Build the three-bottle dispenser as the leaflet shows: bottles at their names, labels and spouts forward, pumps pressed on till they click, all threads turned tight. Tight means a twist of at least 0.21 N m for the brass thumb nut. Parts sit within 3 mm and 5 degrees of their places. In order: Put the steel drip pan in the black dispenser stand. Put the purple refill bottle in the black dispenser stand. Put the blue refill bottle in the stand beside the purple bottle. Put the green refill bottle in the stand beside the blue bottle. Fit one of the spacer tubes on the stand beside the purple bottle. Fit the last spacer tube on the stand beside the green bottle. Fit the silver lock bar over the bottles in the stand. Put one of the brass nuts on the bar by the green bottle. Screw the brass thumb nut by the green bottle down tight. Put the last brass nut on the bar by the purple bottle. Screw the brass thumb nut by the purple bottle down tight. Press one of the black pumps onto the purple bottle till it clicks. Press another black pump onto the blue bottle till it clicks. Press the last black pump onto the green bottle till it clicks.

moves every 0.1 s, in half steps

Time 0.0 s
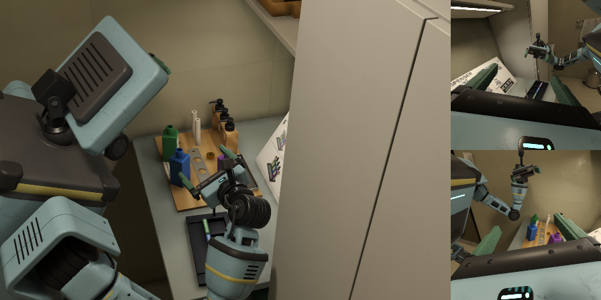C537 R489697496449507586580467550110e490750404 L453677553568508427430538439110e410749584

hold
R495500497
R487500494
R477500489
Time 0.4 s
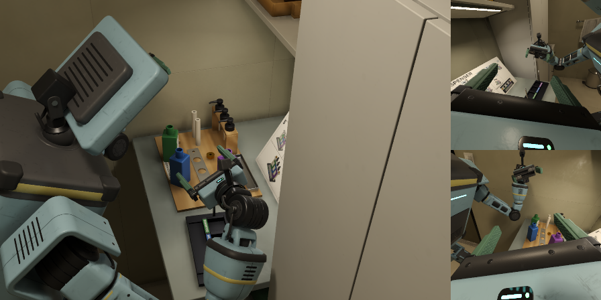C537 R487697495449507586580467550110e490750404 L453677553568508427430538439110e410749584

R465500482
R459500478
R457500478
R463500483
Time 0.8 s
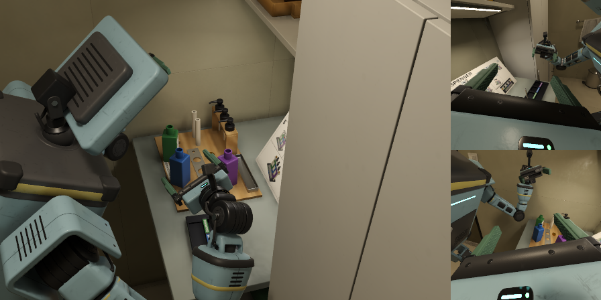C537 R478697490450508586580467550110e487752399 L453677553567508427430538439110e410749584

R475500487
R487500492
hold
hold
hold
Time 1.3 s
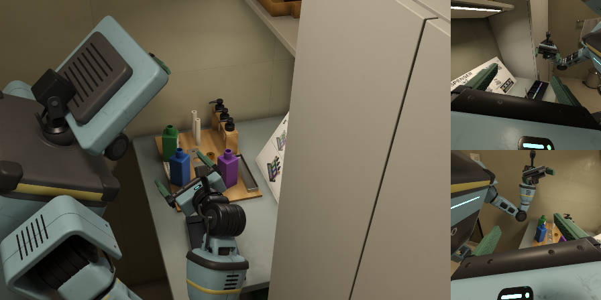C537 R476697489450507586580467550110e485753397 L453677553568508427430538439110e410749584

R500494500 L500494500e486494509
R498482501e501478496 L497480499e462480525
R497466499501500497500e501460489 L496466499501500497500e447462532
R497452499e503446489 L496454499e447448532
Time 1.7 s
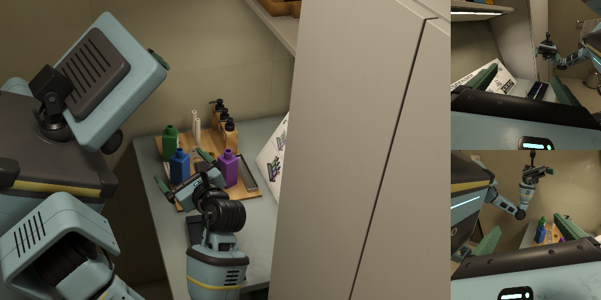C537 R475692489450508586580466550110e486748396 L453673553568507427430539440110e403744588

R497444499e504442492 L497444499e454438528
R500448500e498444494 L499448498e462440519
R500454500500500500500e494446494 L500452500e466444511
R500458500e491450492 L498458501e468450504
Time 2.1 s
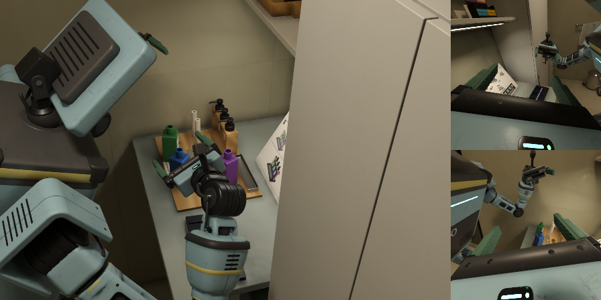C537 R475680489449507586579465550110e486735394 L453661552568507427430539440110e394731593

R500462500e487452492 L497462499e468454500
R498460501e487450492 L499460498501500497500e466450501
R500460500e485448492 L500460500e463446502
R500466500e482450491 L503466501499500503500e460448501
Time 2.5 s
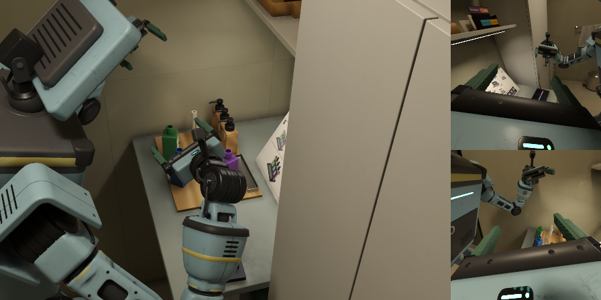C537 R475671489450507586579465550110e483724393 L452651552568507427431540440110e387719593

R503478501e477456489 L505478503e456454496
R505494503499500503500e477470489 L508494504499500503500e456468496
R505506503 L506506504499500503500e471486501
hold
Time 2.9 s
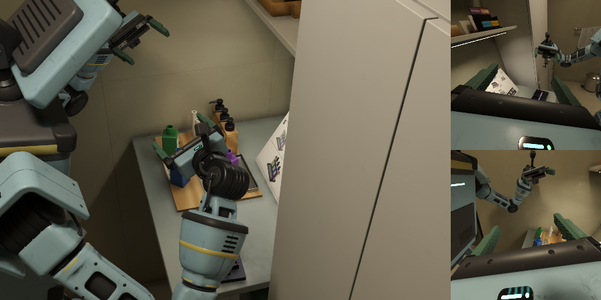C537 R477669488449507586580467550110e479717391 L454649552567508426430538440110e379712593

hold
hold
hold
B500499499
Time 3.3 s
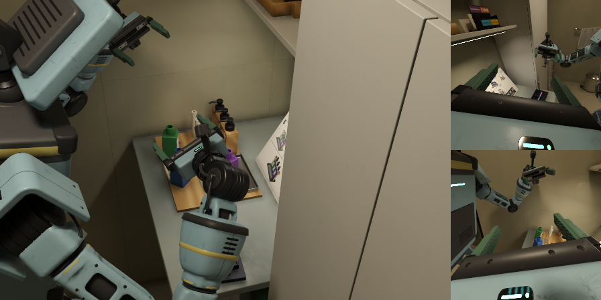C537 R476669488449507586580466550110e479718391 L454650552567508426429537440110e379713593

B500494494
B500488486
B501481479
B501475473
